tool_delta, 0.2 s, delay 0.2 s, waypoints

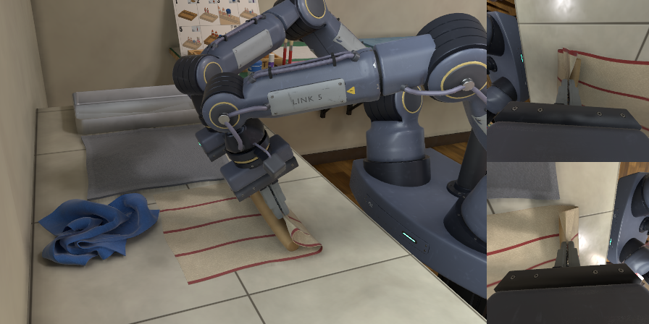R 23 415 803, 42 90 16, 84 -45 32, 2. L 76 415 663, 42 89 16, -84 45 -32, 2. Base. Camera 480, 2 44 90, 100 -3 0

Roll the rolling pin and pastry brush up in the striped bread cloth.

R500469510490500500498 L500531510516500500498 B500500500
